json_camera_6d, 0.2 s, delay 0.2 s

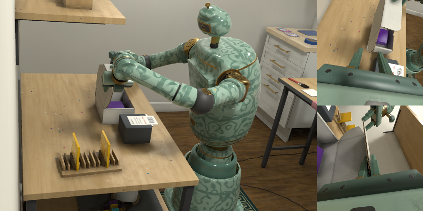R -203 -163 1751, -28 31 -91, 25 -89 -38, 6. L -182 -65 1543, -33 32 89, 94 -1 35, 40. Base. Camera 828, 13 -89 -43
{"right": {"position": [-0.203, -0.163, 1.751], "rotation": [0.926, 0.337, -0.170, 0.254, -0.890, -0.378], "gripper": 0.006}, "left": {"position": [-0.182, -0.065, 1.543], "rotation": [-0.118, -0.947, 0.300, 0.938, -0.007, 0.347], "gripper": 0.040}, "base": [0.000, 0.000, 0.000]}

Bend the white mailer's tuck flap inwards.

{"right": {"position": [-0.208, -0.169, 1.746], "rotation": [0.953, 0.184, -0.242, 0.058, -0.891, -0.450], "gripper": 0.023}, "left": {"position": [-0.181, -0.065, 1.543], "rotation": [-0.118, -0.947, 0.300, 0.938, -0.007, 0.347], "gripper": 0.040}, "base": [0.000, 0.000, 0.000]}
